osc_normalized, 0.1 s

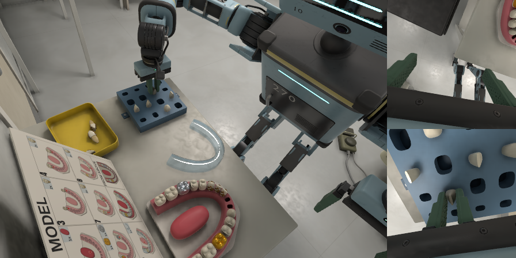R 420 -383 52, -1 0 -100, 99 -14 -1, 16. L 462 273 224, 0 0 -100, 0 -100 0, 110. Base. Camera 788 126 644, -48 -38 -79, -73 67 12

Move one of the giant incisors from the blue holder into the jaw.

[-0.001, -0.002, 0.088, 0.000, 0.000, 0.000, 1.00, 0.000, 0.000, 0.000, 0.000, 0.000, 0.000, -1.00, 0.000, 0.000, 0.000]
